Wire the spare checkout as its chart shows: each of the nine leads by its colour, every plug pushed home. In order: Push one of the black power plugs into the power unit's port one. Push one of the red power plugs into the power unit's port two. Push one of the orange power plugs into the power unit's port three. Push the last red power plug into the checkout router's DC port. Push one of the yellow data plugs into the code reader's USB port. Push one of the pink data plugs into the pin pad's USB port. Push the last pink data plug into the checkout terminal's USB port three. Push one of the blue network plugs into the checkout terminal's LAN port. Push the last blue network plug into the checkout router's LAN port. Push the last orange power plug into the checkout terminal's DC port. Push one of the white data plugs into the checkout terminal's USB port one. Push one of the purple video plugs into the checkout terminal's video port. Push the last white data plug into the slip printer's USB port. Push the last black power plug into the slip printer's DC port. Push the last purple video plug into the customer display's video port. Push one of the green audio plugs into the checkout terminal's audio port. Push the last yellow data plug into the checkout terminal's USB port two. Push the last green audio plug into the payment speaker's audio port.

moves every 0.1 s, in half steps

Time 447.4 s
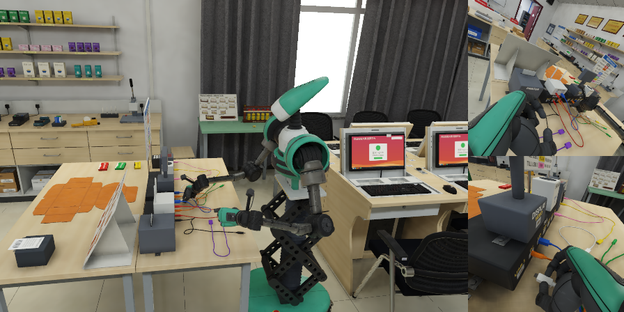C521 R435733674455589493483499599003t520534607i518558608m507546562r490544556l478543550e530696702 L498683565498540591600500502010t517471606i517435608m507456574r490460566l479461559e595693556

Rt500513492i503487491
hold
hold
R490500498503496501500
R479500494504494505500
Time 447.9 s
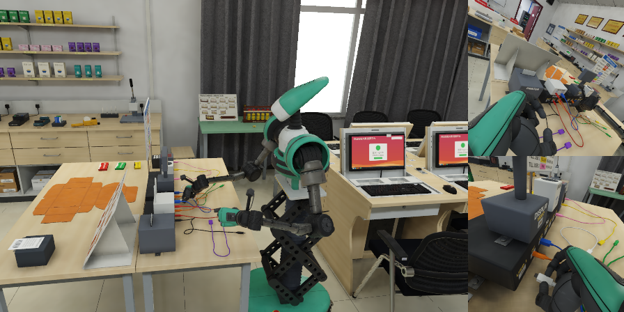C521 R433733674455589493481498598003t520534606i518558608m507546562r489543555l477542550e530695702 L498683565498540591600500502010t517471606i517435608m507456574r490460566l479461559e595693556

R474500493507494505500
R477500493506494504500
R487498495504496503500
hold
R500500500
